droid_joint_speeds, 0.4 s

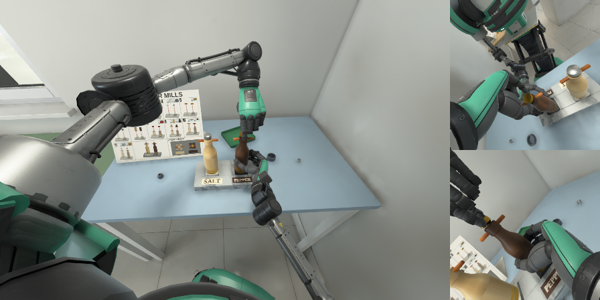R joints 11 8 -47 100 -49 -29 144, 498 118 112, 49 86 -14, 87 -49 0, 47, tips 15 13 124, 20 75 125, 4 75 125, -13 75 122, -28 90 109. L joints 97 24 -89 58 124 -111 -116, 499 124 225, 1 0 -100, 92 40 1, 17, tips 15 -24 124, 16 -70 126, 6 -43 74, -10 -40 66, -21 -39 59. Torso joints 292. Base. Head 21 40. Camera 112 31 531, 66 28 -70, 36 -93 -3

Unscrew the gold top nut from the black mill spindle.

[0.00, 0.00, 0.00, 0.00, 0.00, 0.00, 0.00, 0.66, 0.000, 0.000, 0.000, 0.000, 0.000, 0.000, 0.000, 0.000, 0.000, 0.000, 0.000, 0.000, 0.000, 0.000, 0.000, 0.00, 0.00, 0.00, 0.00, 0.00, 0.00, 0.00, 0.91, 0.000, -0.008, -0.002, 0.000, 0.012, -0.002, 0.000, 0.000, 0.000, 0.000, 0.000, 0.000, 0.000, 0.000, 0.000, 0.000, 0.000, 0.000, 0.000, 0.00, 0.00]
